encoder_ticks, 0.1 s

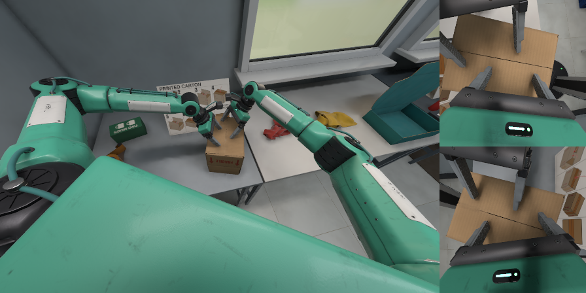R joints 67 -1 -75 59 94 -83 -77, 585 161 1014, -36 40 -84, 74 67 0, 110. L joints 74 59 -95 116 84 -47 -19, 520 185 1015, 15 -49 -86, -96 -30 0, 90. Torso joints 787. Base. Camera 121 26 1566, 52 20 -83, 36 -93 0
2811,2035,1195,2721,3116,1108,1170,110,2895,2719,962,3364,3004,1510,1836,90,787,0,0,2048

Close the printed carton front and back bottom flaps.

2807,2036,1192,2721,3110,1116,1167,109,2877,2799,982,3406,3019,1554,1897,72,787,0,0,2048
